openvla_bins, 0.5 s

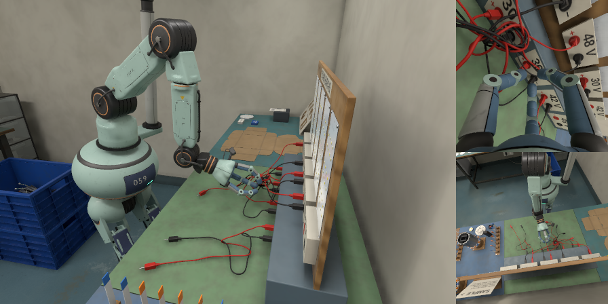R 91 113 867, 90 42 6, 10 -6 -99, 22, tips 0 -19 147, 17 9 147, -16 9 147. Base. Camera 556, -1 -92 -40

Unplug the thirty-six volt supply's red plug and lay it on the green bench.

148 167 143 128 141 124 39 128 128 128 128 128 128 128 128 128 128 128 128
